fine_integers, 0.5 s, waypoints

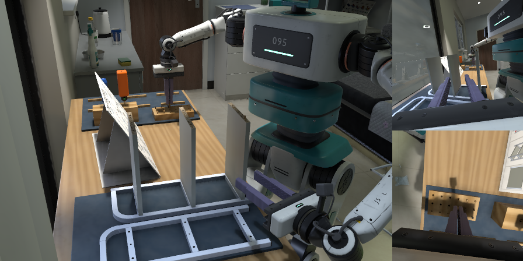R 81 -606 83, 0 0 -100, 88 -47 0, 4. L 456 169 198, -17 -99 0, -99 17 1, 45. Base. Camera 1042 621 675, -61 -67 -43, -74 68 0
8136,-60573,8258,26897,16180,1,435,45589,16885,19776,10921,-12765,10722,4486,0,0,0

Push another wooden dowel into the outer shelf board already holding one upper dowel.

18804,-50285,18522,26587,17080,1440,34,45564,16889,19774,10922,-12766,10722,4486,-2,-4,-2
